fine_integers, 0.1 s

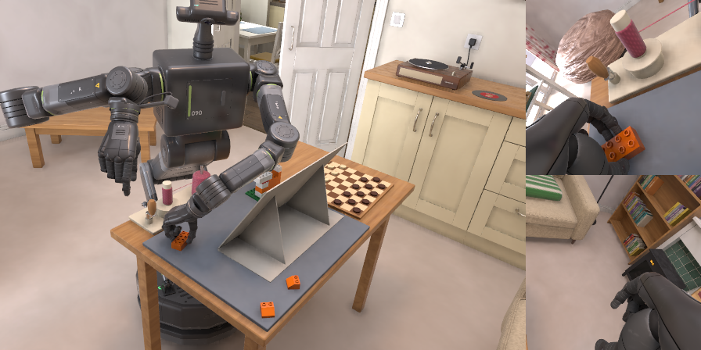R 469 -338 292, -1 0 -100, 91 -42 -1, 29, tips 15 16 124, 15 77 126, 6 43 74, -10 40 66, -21 39 59. L 387 -194 34, 0 0 -100, 75 66 -1, 30, tips 15 -23 124, 24 -69 125, 6 -68 125, -10 -40 66, -21 -39 60. Base. Camera 1300 -480 785, -75 44 -49, 47 88 8
46872,-33785,29226,-26471,-16826,64,2941,1527,1599,12424,1541,7734,12557,646,4345,7421,-970,3994,6594,-2113,3919,5923,38701,-19351,3363,-12967,-28605,82,3027,1548,-2340,12448,2414,-6898,12508,610,-6835,12536,-961,-3978,6582,-2103,-3869,5980,0,0,0

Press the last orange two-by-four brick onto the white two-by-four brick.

46874,-33762,29231,-26477,-16830,68,2928,1540,1607,12426,1546,7716,12556,648,4318,7350,-974,3984,6587,-2050,3844,5861,38704,-19355,3357,-12965,-28604,83,1407,1550,-2253,12453,2416,-6458,12512,611,-6900,12546,-965,-4030,6591,-2080,-3862,5985,-5,-7,1
